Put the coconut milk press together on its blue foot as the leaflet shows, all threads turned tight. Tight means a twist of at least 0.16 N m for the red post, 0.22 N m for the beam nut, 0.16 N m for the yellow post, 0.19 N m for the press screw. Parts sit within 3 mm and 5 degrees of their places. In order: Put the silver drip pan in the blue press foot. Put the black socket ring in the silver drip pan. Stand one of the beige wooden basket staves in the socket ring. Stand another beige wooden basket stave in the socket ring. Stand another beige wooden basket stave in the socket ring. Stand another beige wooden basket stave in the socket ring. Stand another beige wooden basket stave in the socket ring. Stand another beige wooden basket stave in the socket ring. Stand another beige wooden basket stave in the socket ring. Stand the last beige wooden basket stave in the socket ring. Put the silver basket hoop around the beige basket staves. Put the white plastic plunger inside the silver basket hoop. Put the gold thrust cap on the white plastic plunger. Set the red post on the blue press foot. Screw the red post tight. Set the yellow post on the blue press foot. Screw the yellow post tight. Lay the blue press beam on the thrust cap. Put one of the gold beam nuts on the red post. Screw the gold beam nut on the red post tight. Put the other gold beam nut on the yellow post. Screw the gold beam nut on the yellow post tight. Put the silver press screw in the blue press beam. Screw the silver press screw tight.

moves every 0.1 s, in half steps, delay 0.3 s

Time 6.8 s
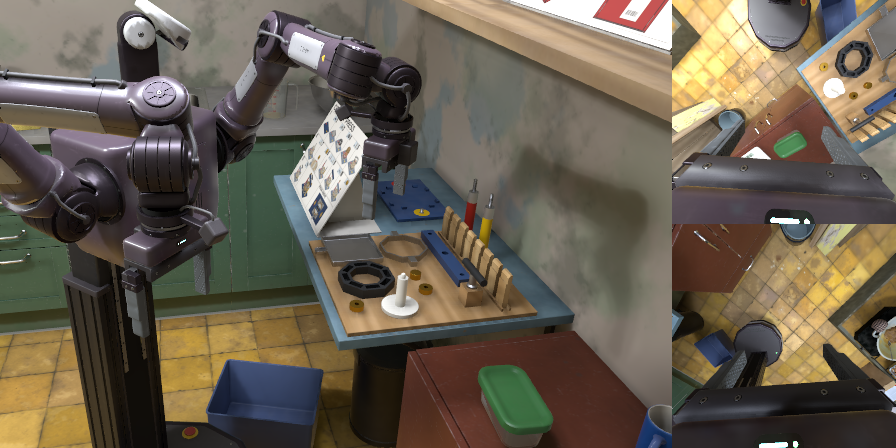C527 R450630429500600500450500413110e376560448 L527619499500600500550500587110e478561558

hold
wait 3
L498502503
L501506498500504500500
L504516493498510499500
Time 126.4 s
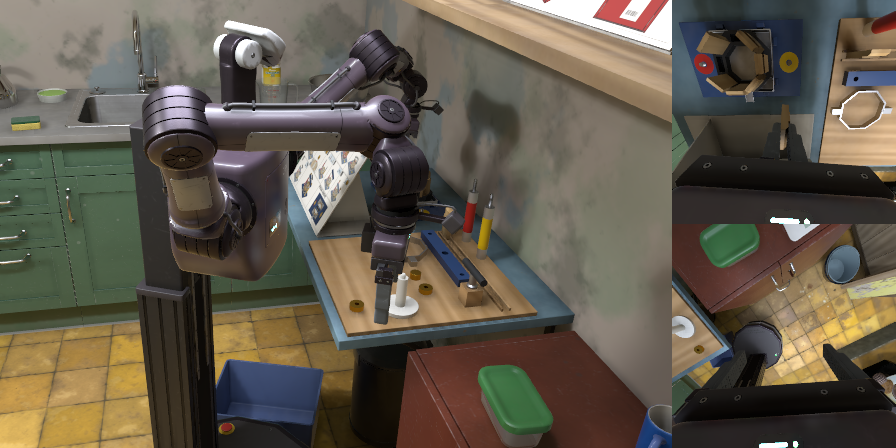C527 R527639456500600500479500402110e451570450 L554664675491600498521500402009e524576609

L511490517500418500500
L510492515500418500500
L511492517500418500500
L511492517503418500500
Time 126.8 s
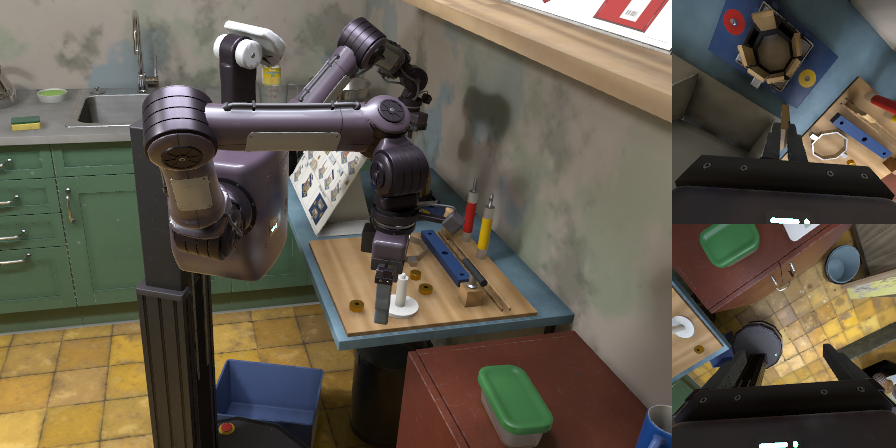C527 R527639456500600500479500402110e451570450 L557662679494600493575499433009e517572619

L513492515503418500500
L514492517500418500500
L512492521499418498500
L511494522500418500500
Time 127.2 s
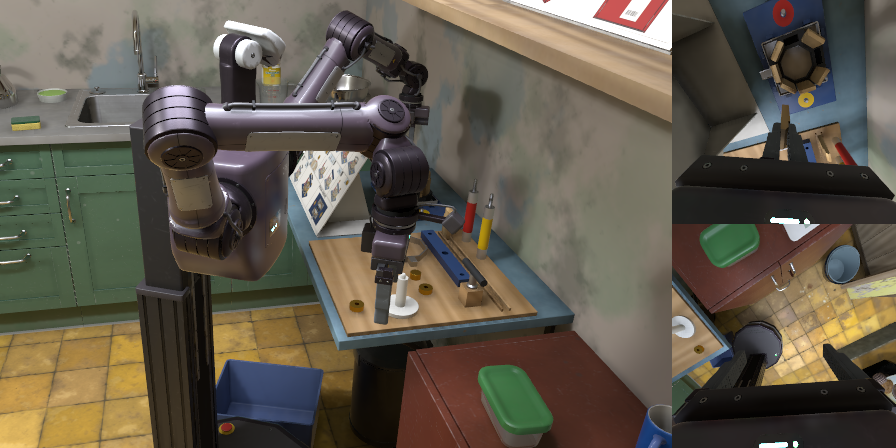C527 R527639456500600500479500402110e451570450 L560660683500600491600500491009e511570626

L510494525500418500500
L510492528500418500500
L510490531502418499500
L505492537500420500500
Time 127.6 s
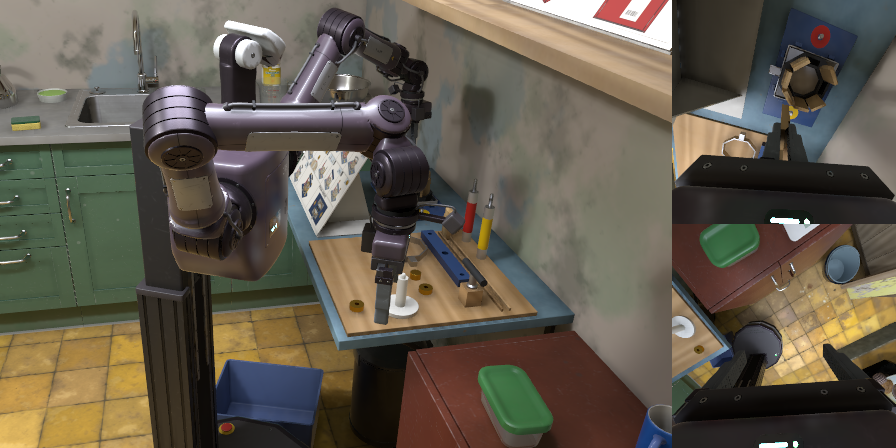C527 R527639456500600500479500402110e451570450 L563659688505600492585500552009e505569631

L503492544500420500500
L497492557500426500500
L493496563500436500500
L492518559500450500500
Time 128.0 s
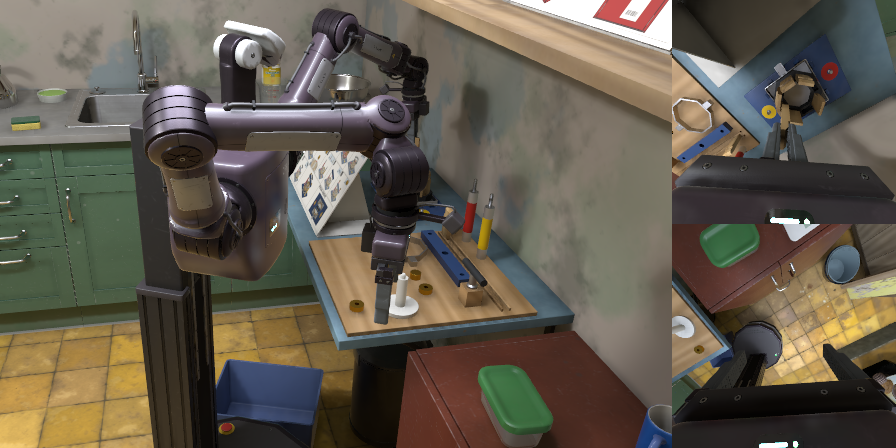C527 R527639456500600500479500402110e451570450 L565658695509600496538500593009e502570637

L491542549503464500500
L493570532503478500500
L494586518502488499500
L496572508
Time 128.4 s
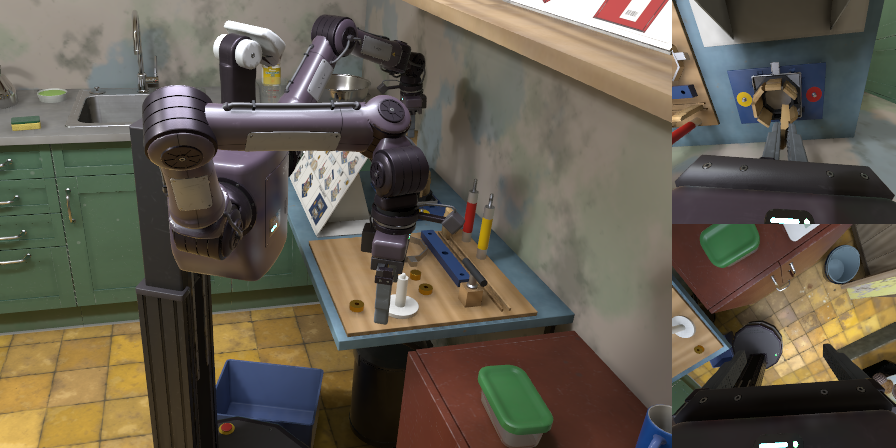C527 R527639456500600500479500402110e451570450 L565659708509600500489501599009e503574644

L497548503500498500500
L496526498
L497512497
hold
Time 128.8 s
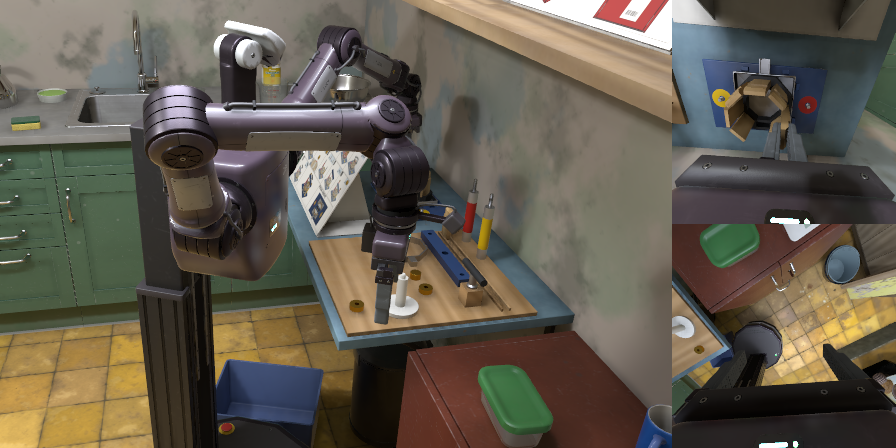C527 R527639456500600500479500402110e451570450 L564676714509600502477500597009e506581650

hold
hold
hold
hold
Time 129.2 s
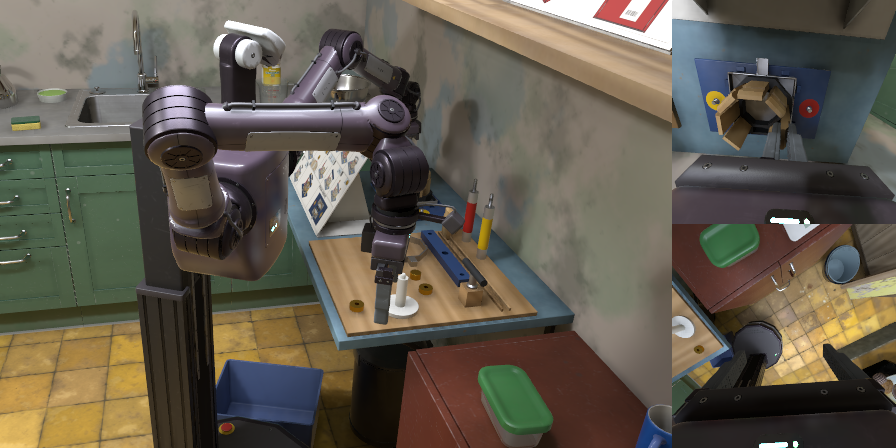C527 R527639456500600500479500402110e451570450 L564680714508600502476500597009e507583651

hold
hold
L496496495
hold
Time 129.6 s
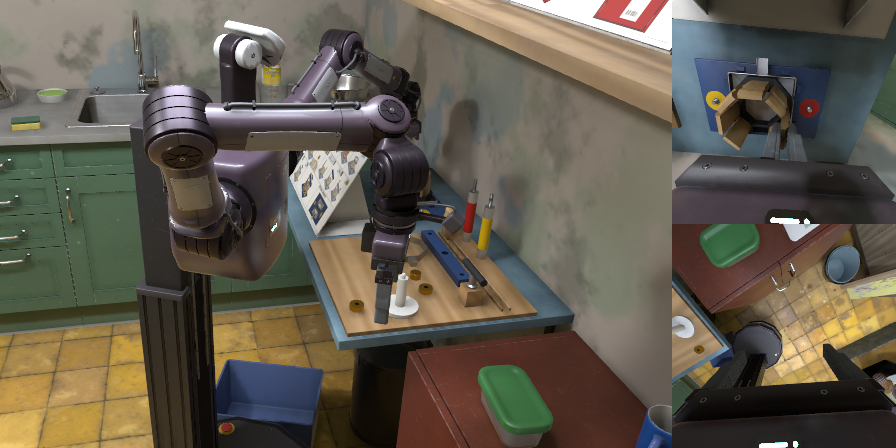C527 R527639456500600500479500402110e451570450 L564680714508600502477500597009e507583651

hold
hold
L500502500
L501506502500498497500
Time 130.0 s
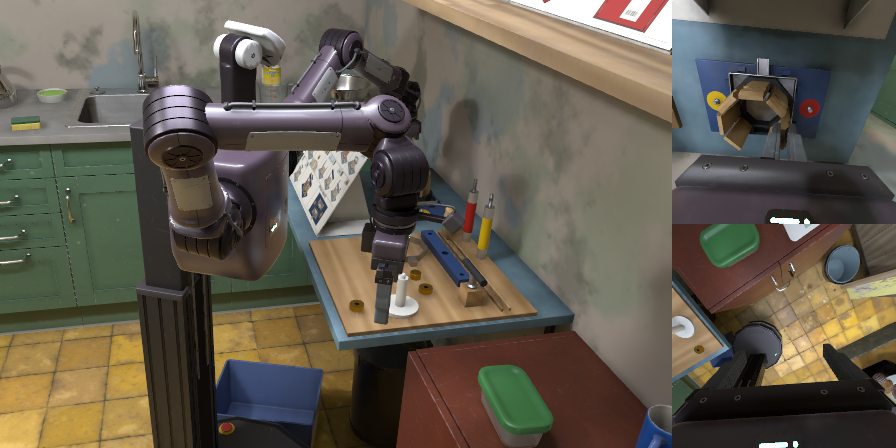C527 R527639456500600500479500402110e451570450 L564680713509600502477500597009e507583651

L500508500
L497508500
L496512498
L497518497
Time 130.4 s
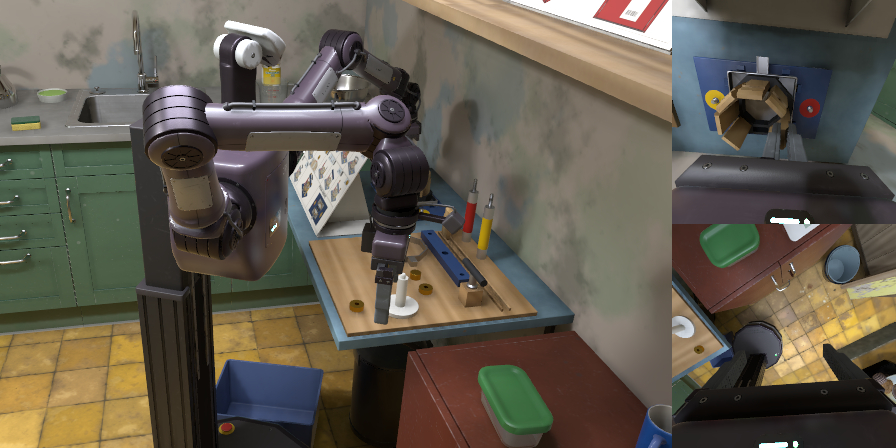C527 R527639456500600500479500402110e451570450 L565681714510600502476500597009e507583652

L497520497
L497518497e516514500
L497510497e514510499
Le506506501
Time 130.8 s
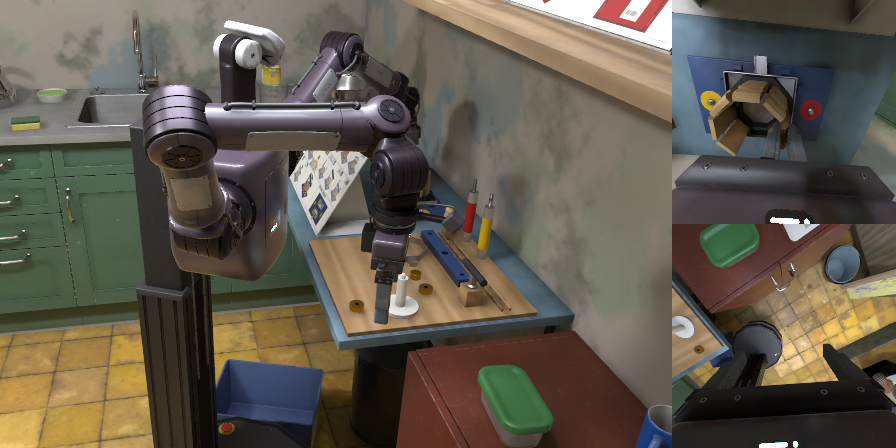C527 R527639456500600500479500402110e451570450 L565685714510599503476500597009e507585652

hold
hold
L497498497498500501514
hold
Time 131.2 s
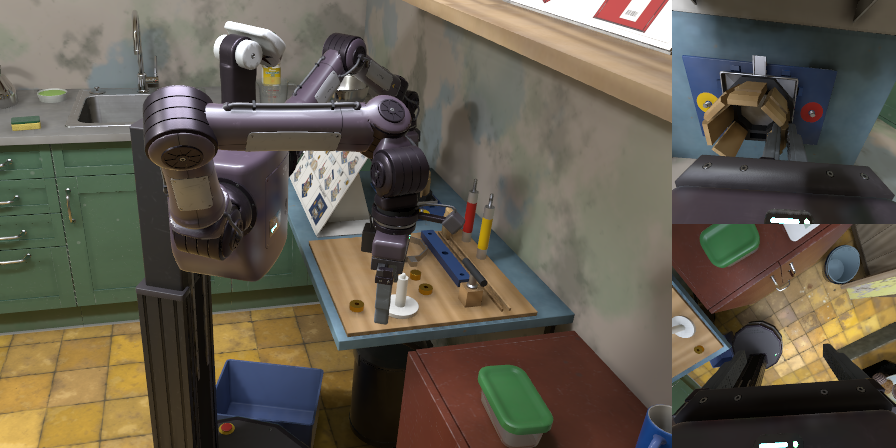C527 R527640456500600500479500402110e451570450 L565687714510600503476500597009e509586652

hold
hold
L497490500
L497462500
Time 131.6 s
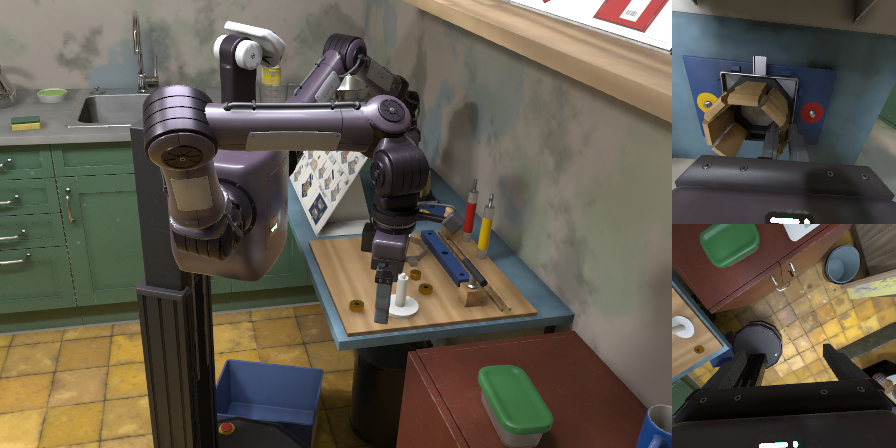C527 R527639456500600500479500402110e451570450 L565687714509600502476500597020e509586652

L499434493502504499500
L507430471502516499500
L514442447500532500500
L526464419500550500500
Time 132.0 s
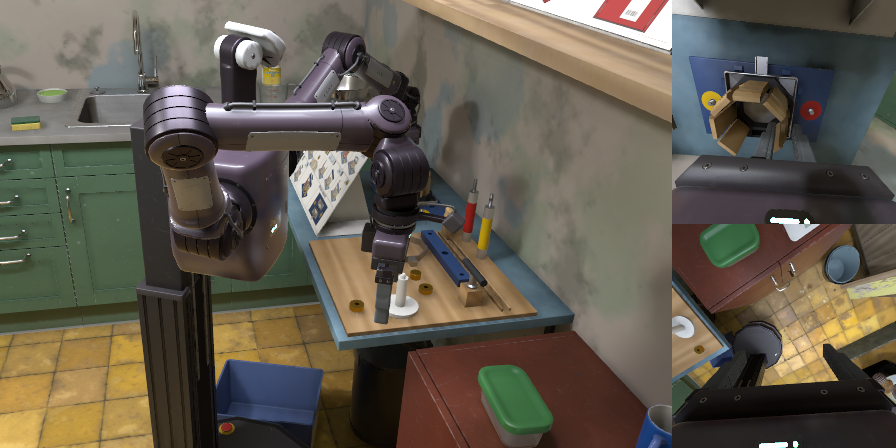C527 R527639456500600500479500402110e451571450 L565682714509600502476500597023e508585652

L535484395500566500500
L538496383500576500500e530478436
L537504376500580500500
L535510373500582500500
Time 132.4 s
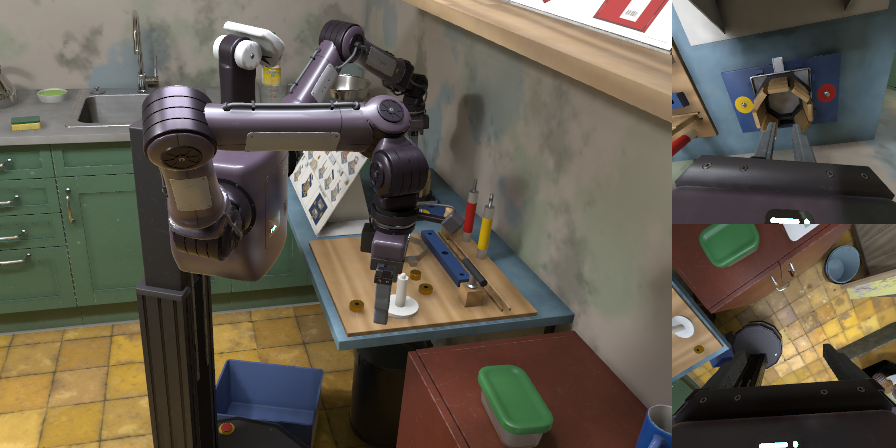C527 R527639456500600500479500402110e451570450 L569671700510600500506500600023e507577643

L535512373498580501500
L535514375500576500500
L531514381500572500500e538510427
L527514395500562500500e538516433
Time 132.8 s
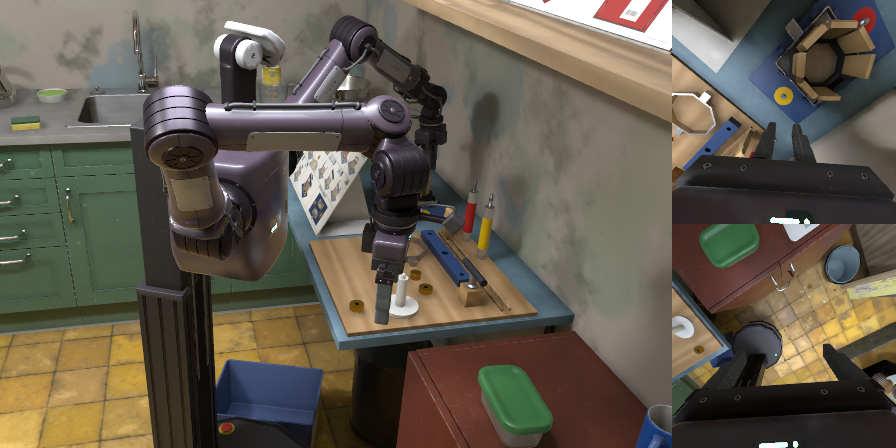C527 R527640456500600500479500402110e451570450 L578673672507600495564499577023e513572628

L521516415500548500500e534520444
L512518446499530498500e528520464
R496498501 L505520472499516498500
L501516489500508500500
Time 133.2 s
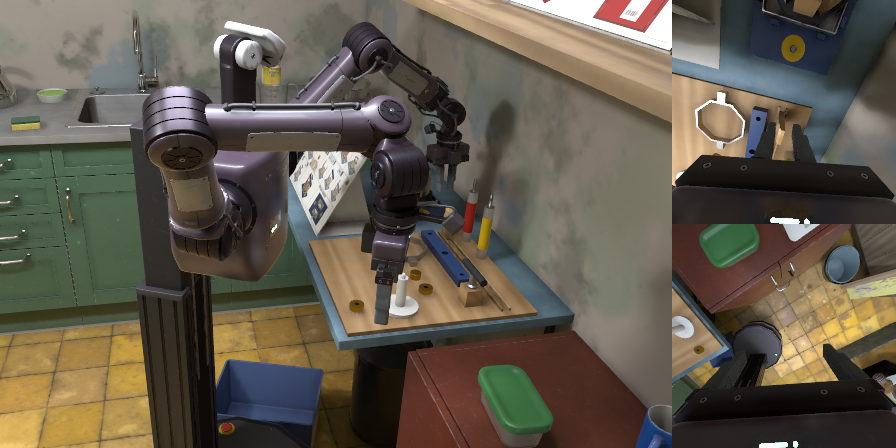C527 R527640456500600500479500402110e451570450 L585677647503600492593500536023e521574613

L499508496e513512494
L500502497e512512495
Le510510497
hold
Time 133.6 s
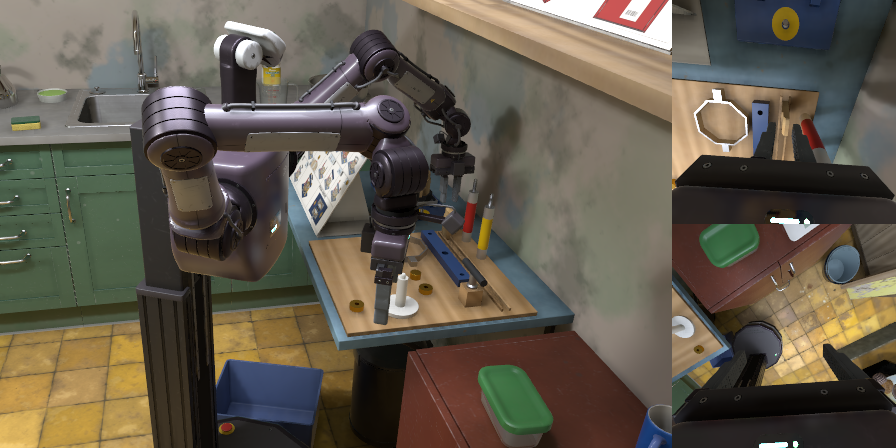C527 R527639456500600500479500402110e450570450 L587681641502600492597500524023e525577607

hold
hold
hold
L498498501
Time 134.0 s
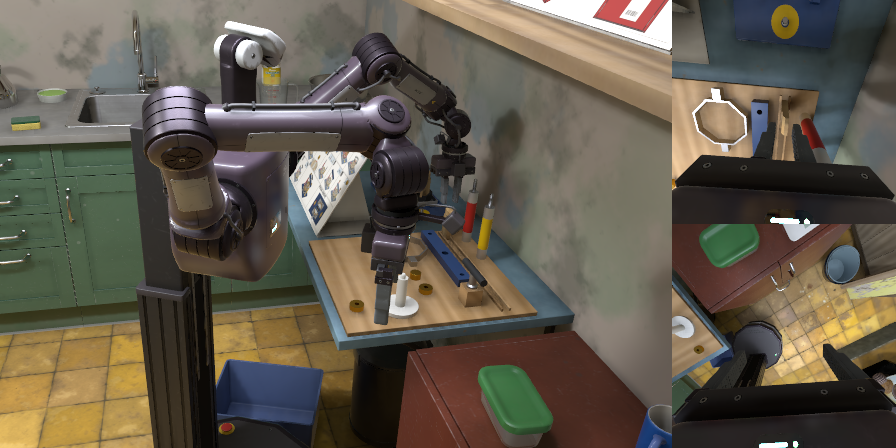C527 R527639456500600500479500402110e451570450 L587681641502600492597500524023e526578605

L497498503
L497500503
hold
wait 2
L500516500
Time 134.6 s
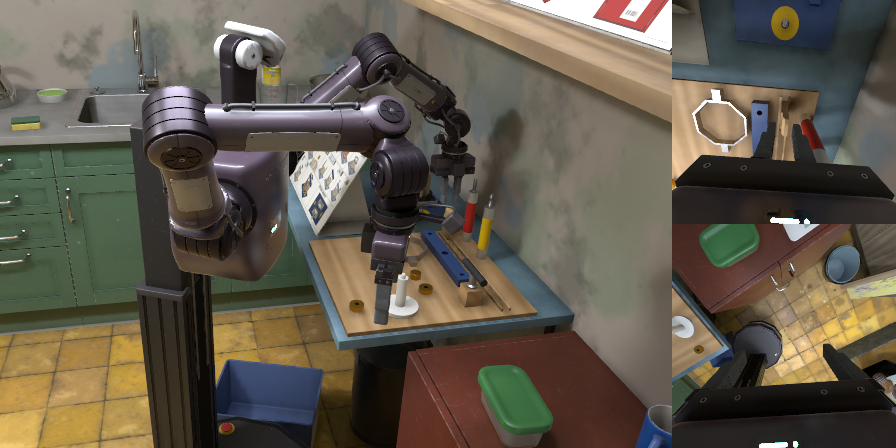C527 R527639456500600500479500402110e450570450 L587681641502600492597500524023e526578605

L500534500
L500540500
L500534500499502498500e522526498
L497520500e517520496
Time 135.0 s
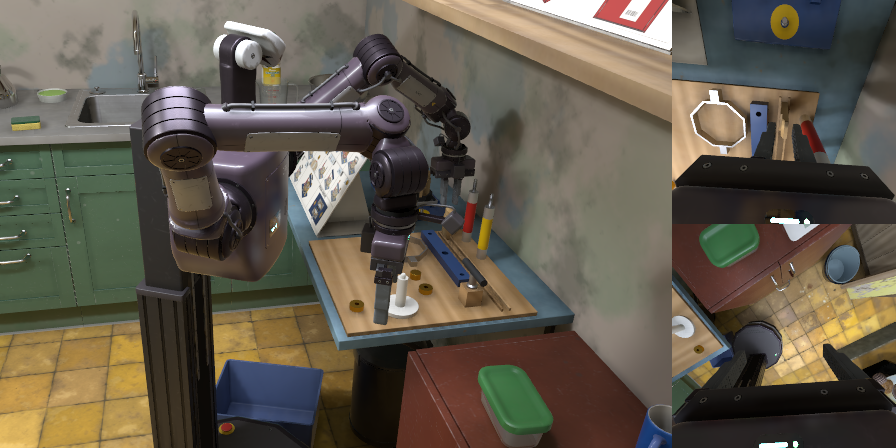C527 R527639456500600500479500402110e451570450 L587684641502600492597500524023e527579605

L497504500500500500500
hold
hold
L497498500500500500477
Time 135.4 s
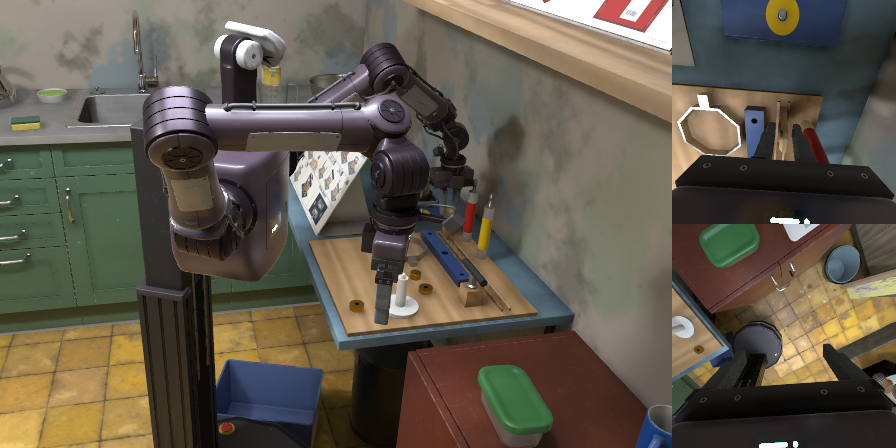C527 R527639456500600500479500402110e450570450 L588690641503600491597500523023e531583605

hold
hold
hold
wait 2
L497494500
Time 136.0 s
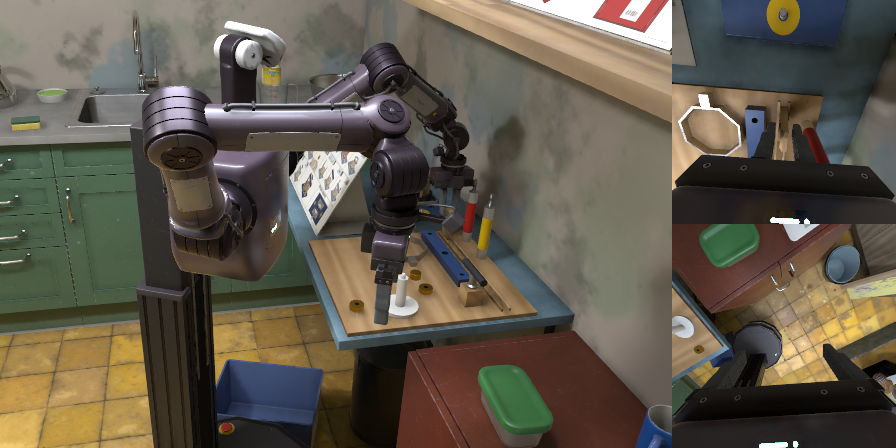C527 R527639456500600500479500402110e450570450 L588690641502600491597500524022e531583605

L497474503500502500500
L495452507500508500500
L489446522500526500500
L484452537500546500500
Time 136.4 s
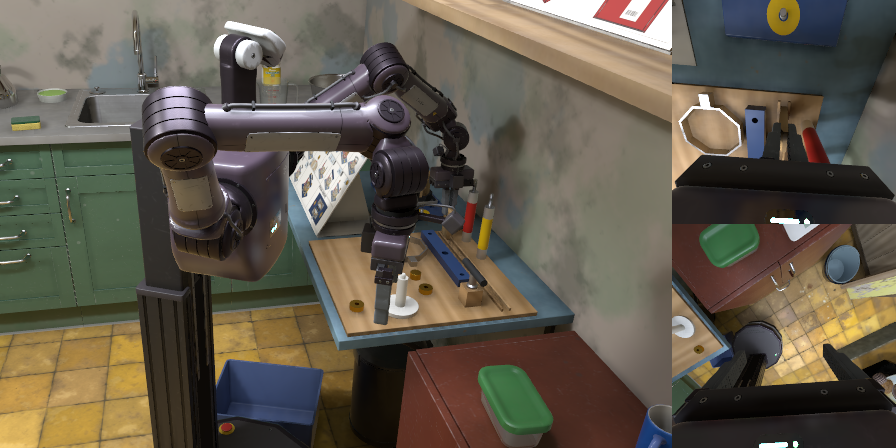C527 R527639456500600500479500402110e450570450 L588690641502600491597500523009e531583605

L478456552500566500500
L473456564500578500500
L469456570500582500500
L468458571500584500500
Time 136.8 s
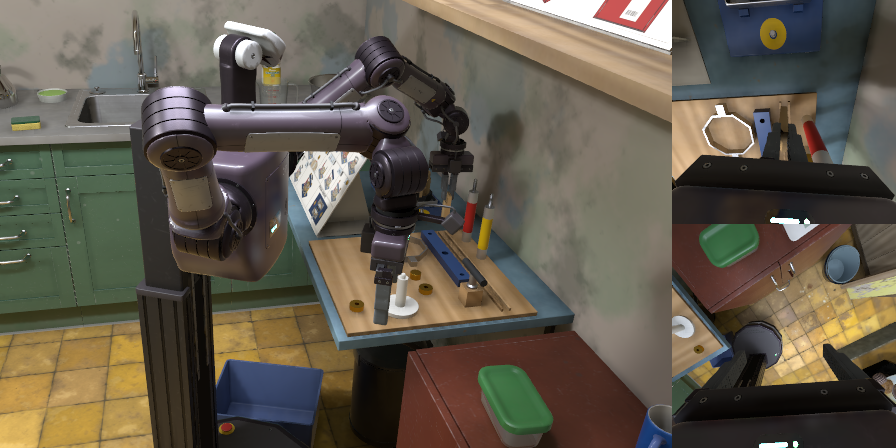C527 R527639456500600500479500402110e450570450 L586679646501600491600500504009e528580606

L466458572500584500500
L463460572500584500500e495504541
L462464573500584500500e486496543
L460464574500584500500e483494540
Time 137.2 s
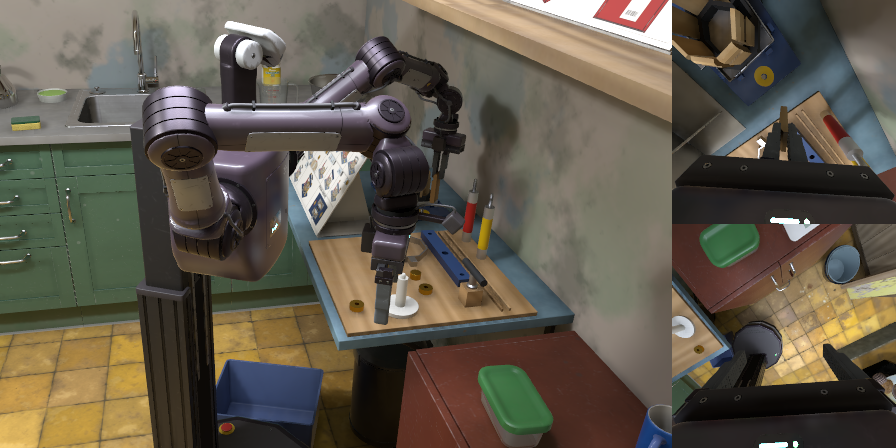C527 R527639456500600500479500402110e451570450 L580670661496600493583500444009e529581613

L457466574500584500500e485496536
L457470574500584500500e487500534
L466474569502584499500e487502534
L480476563502584499500e488504533
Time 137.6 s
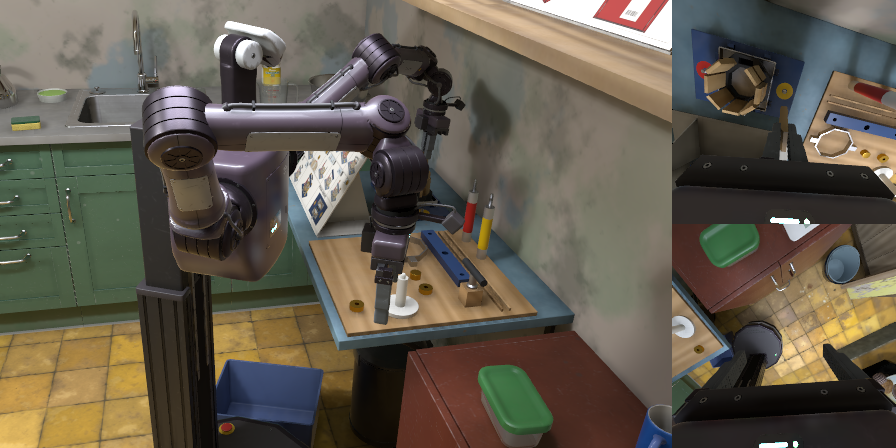C527 R527639456500600500479500402110e450570450 L572661678492600497532499405009e526581622

L495482554500584500500e494512536
L513488544500584500500e498518538
L534494534500584500500e498524538
L549502525502582499500e505534540
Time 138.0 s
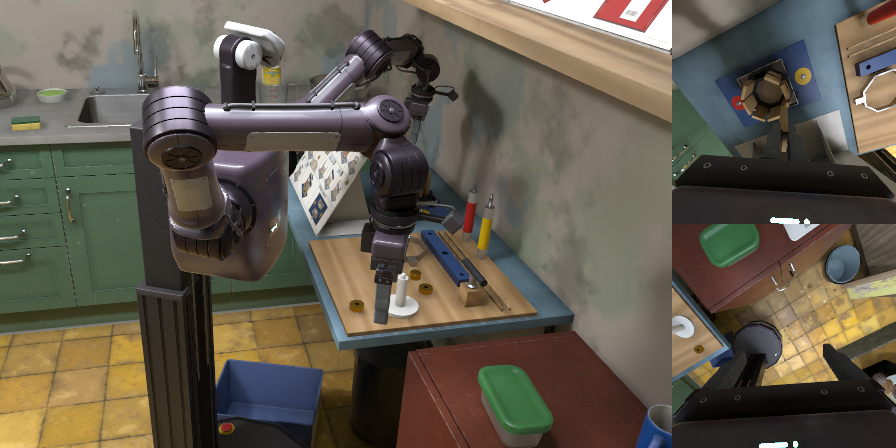C527 R527639456500600500479500402110e451570450 L565656693492600502469500405009e523581629

L554524515502572499500e515542531
L550550508500560500500e523548522
L537576503500542500500
L521592503502526499500
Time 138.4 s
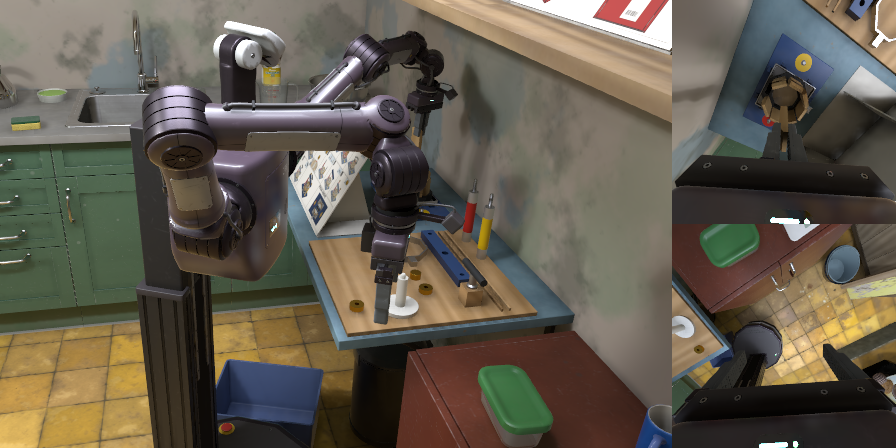C527 R527639456500600500479500402110e451570450 L572655702495600507418500443009e523586638

L508578501502512499500
L500550497
L497526497499500498500
L496512498
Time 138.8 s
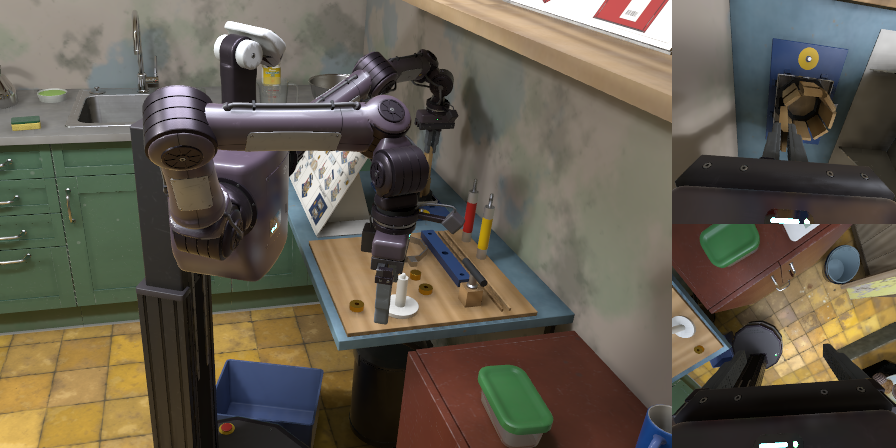C527 R527639456500600500479500402110e451570450 L581671704497600508403499474009e529597641

L496504498
hold
hold
L497496497
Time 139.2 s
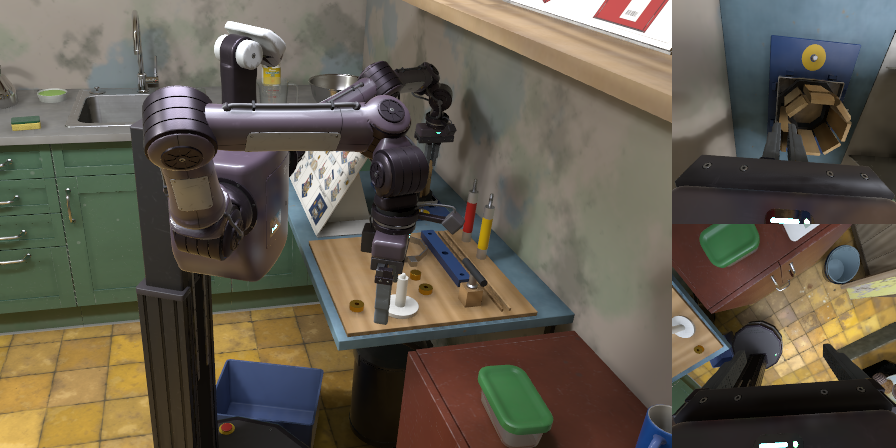C527 R527639456500600500479500402110e450570450 L582679704498600508403500476009e532601640

hold
hold
hold
hold
hold
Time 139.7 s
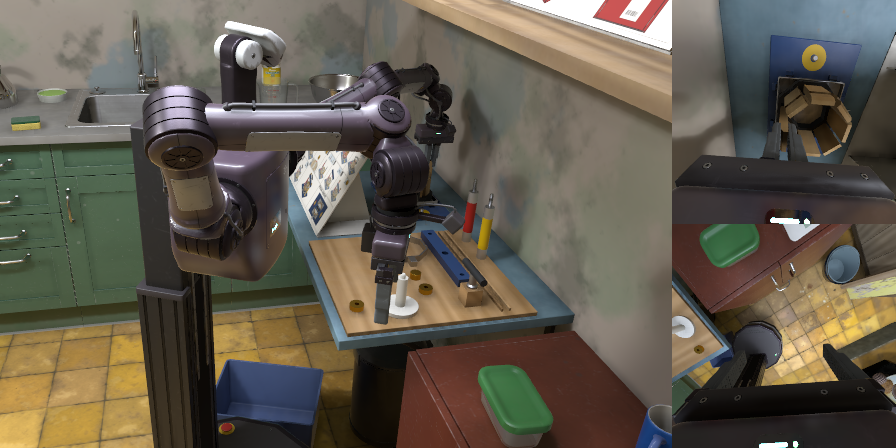C527 R527639456500600500479500402110e451570450 L582680704498600508403500476009e532601640

L496498495
hold
L497496497
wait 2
L496508498502502499500
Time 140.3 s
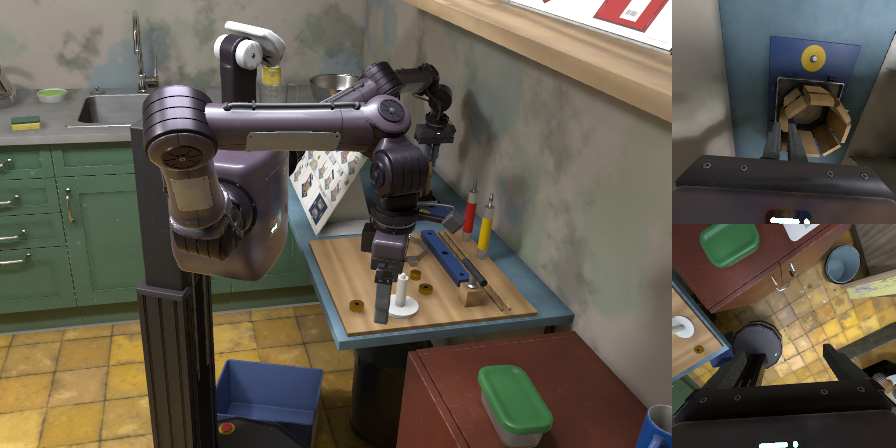C527 R527639456500600500479500402110e451570450 L581680703497600508403499476009e532601640

L496518498500502497500
L497520497
L499518498
L499518498
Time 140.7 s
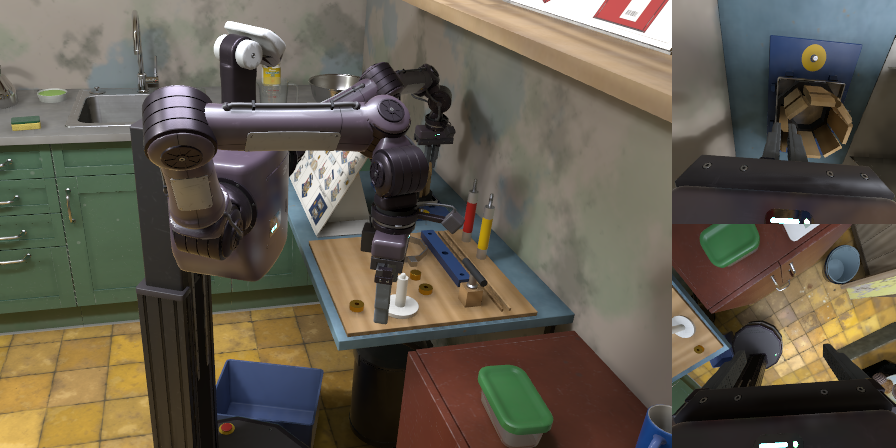C527 R527639456500600500479500402110e451570450 L581681703498600508403500476009e533601639

L497516497
L497508497
hold
hold
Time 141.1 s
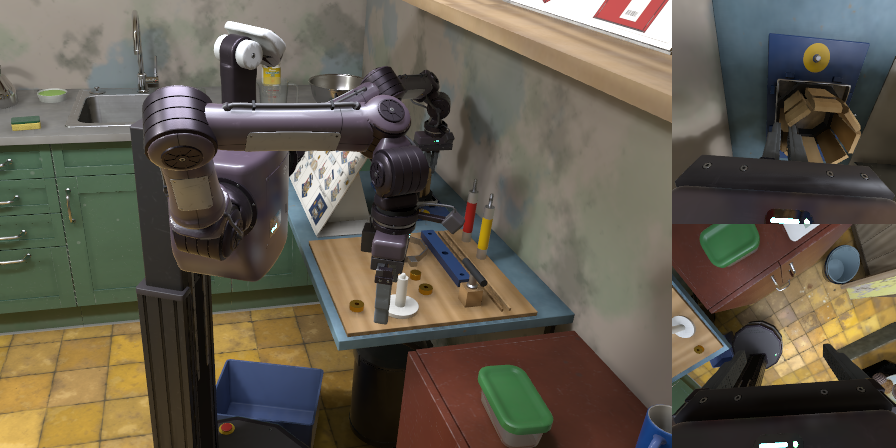C527 R527639456500600500479500402110e451570450 L582686703499600508403500476009e534604639

L496498498500500500513
hold
hold
hold
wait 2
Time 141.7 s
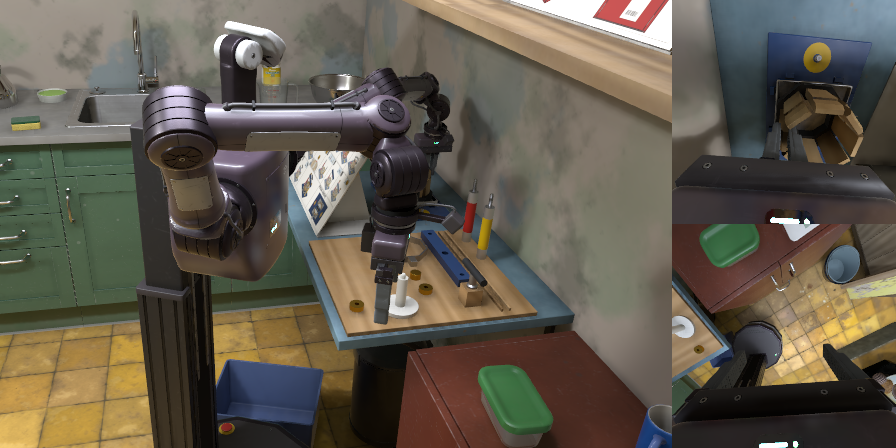C527 R527639456500600500479500402110e451570450 L581687703498600508403500476009e534604639

L499492498
L497474497
L496454498
L496450498
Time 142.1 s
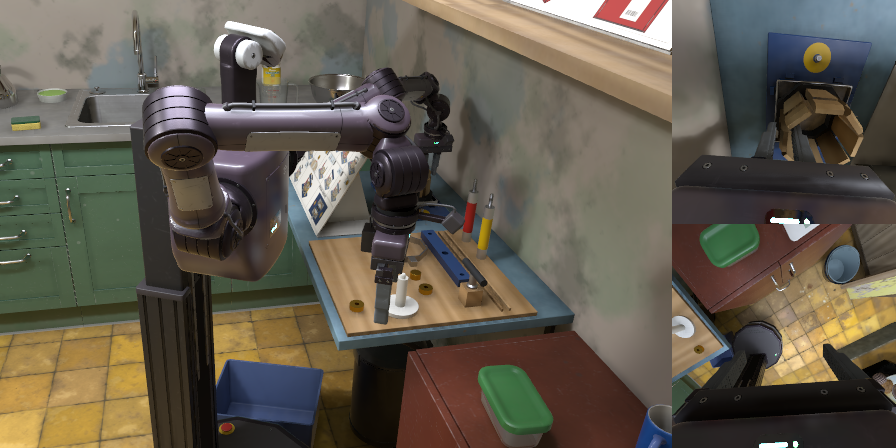C527 R527639456500600500479500402110e451570450 L581687703498600508403500476022e534604639

L496458498
L496476498
hold
L499498498
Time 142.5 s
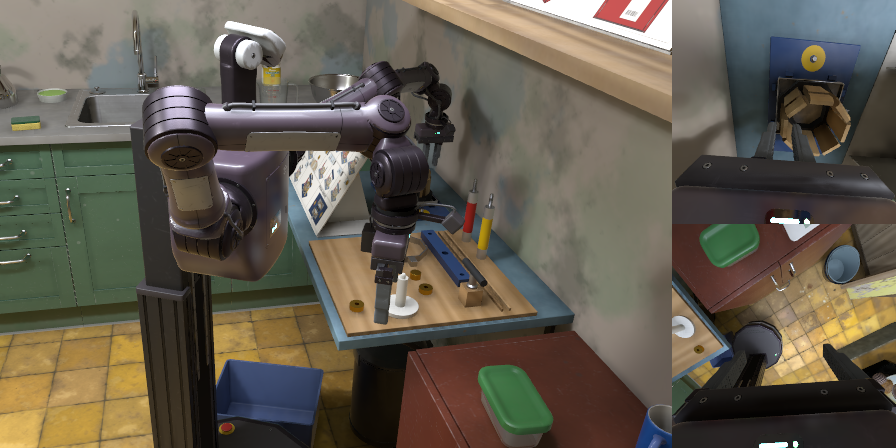C527 R527639456500600500479500402110e451570450 L582678703499600508403501476022e532601639

hold
B500499498
B497494489
B493485473
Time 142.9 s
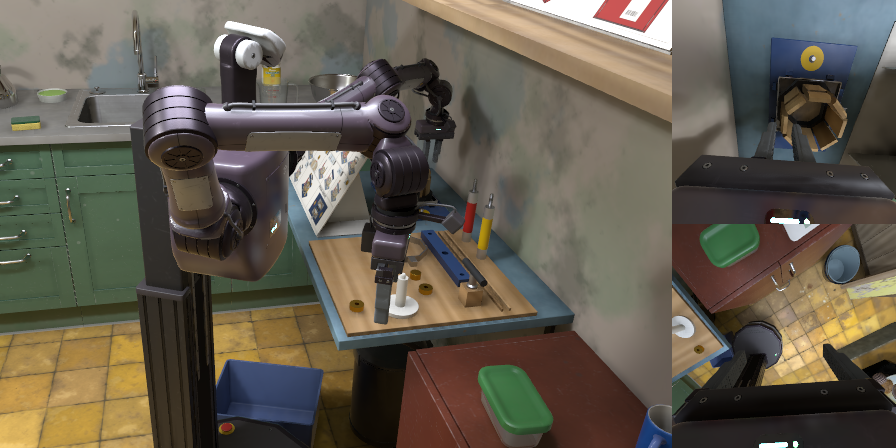C527 R527639456500600500479500402110e451570450 L582676703498600508403500476022e531600640

B490478462
B491479464
B495487479
hold
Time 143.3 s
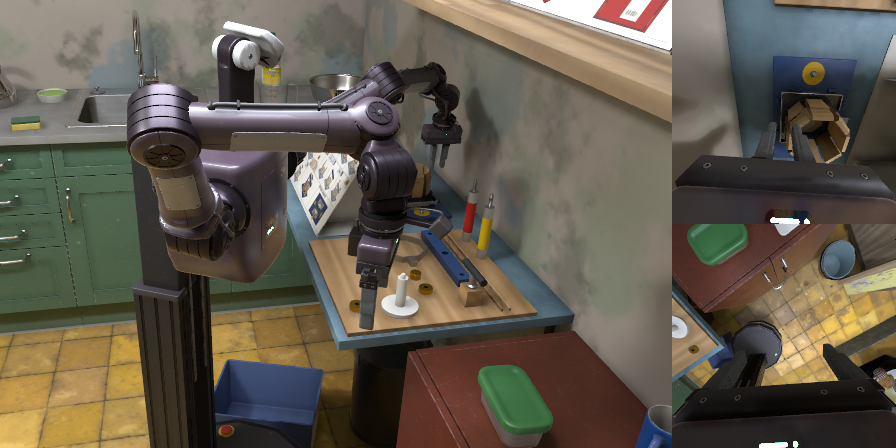C527 R519639449500600499474499403110e444570447 L587677693499600507402500482022e533600633

hold
hold
hold
hold
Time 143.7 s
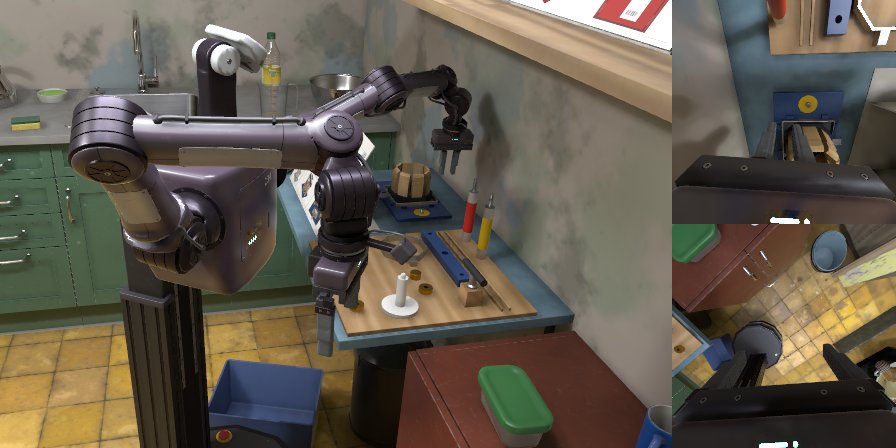C527 R509640438500600501469501405110e433570442 L591675678500600509401501487022e534600621

hold
hold
hold
hold
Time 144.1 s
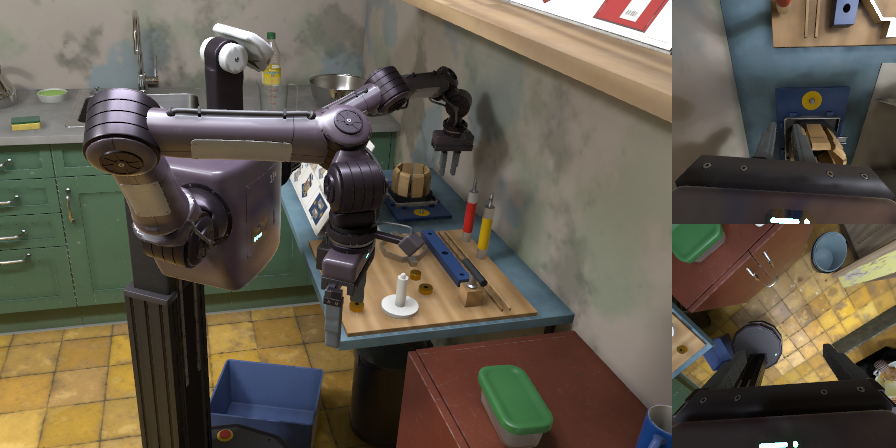C527 R510639440500600500469500405110e434570442 L591676680499600508401500487022e534600622

L499498501500498500510
L496488496500482500500
L493482493499464499500
L491494494499444499500
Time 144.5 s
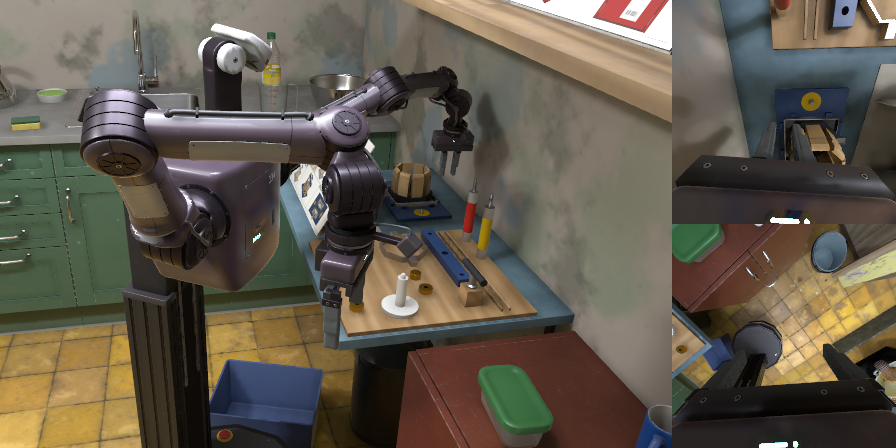C527 R510639440500600500469500405110e434570442 L591676680499600508401500487022e534600622

L490512493499426499500
L488520483499420499500
L485520472499420499500
L480520458499420499500
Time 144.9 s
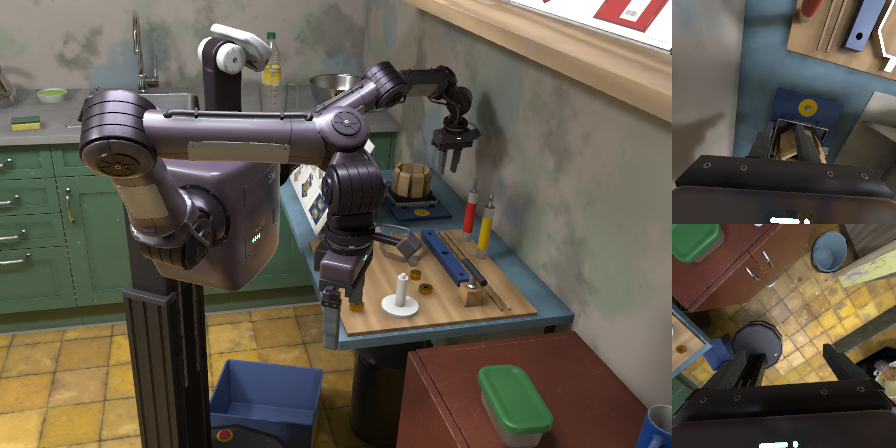C527 R510639439500600500469500405110e433570442 L591675679497600507411501454032e533598623

L474520444499420499500
L469520431500420497500
L466520420500420497500
L461522409499420499500e479454444
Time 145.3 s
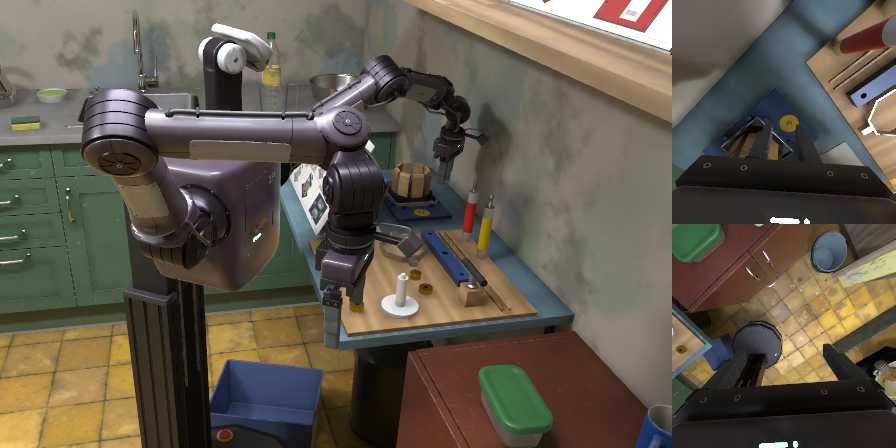C527 R510639440500600500469500405110e434570442 L587681672495600502455500411032e532593619

L458522400500420500500e472452445
L456520396501418499500
L458520397501418499500
L458518400501420499500
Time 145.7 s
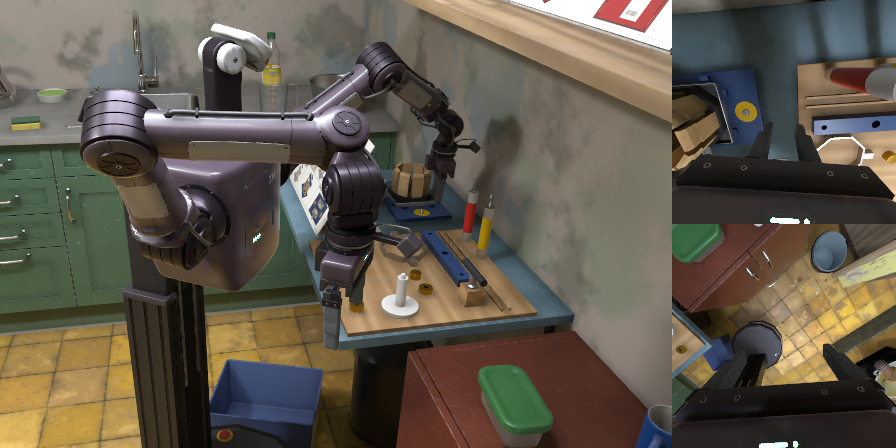C527 R510639440500600500469500405110e434570442 L580686653496600499516500401032e529583606

L460516403501420499500e478482439
L465514407500420497500e490498418
L468514410500420500500e493508410
L469512414500418500500e489510414
